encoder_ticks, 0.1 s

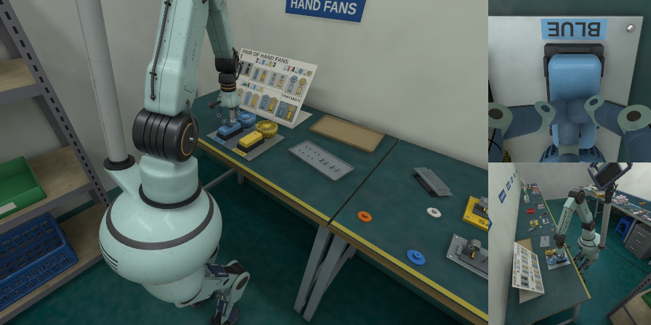R joints -27 17 122 -8 34 -27, 338 180 59, -1 -1 -100, 50 87 -1, 0, tips 0 -9 141, 6 2 141, -6 2 141. Torso joints 258. Base. Camera -263 -483 572, 56 54 -63, 70 -72 0
1739,2247,3435,1960,2430,1743,0,0,-9,141,6,2,141,-6,2,141,258,0,0,2048

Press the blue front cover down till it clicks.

1738,2252,3436,1962,2419,1742,25,0,-33,148,27,15,147,-27,15,147,258,0,0,2048
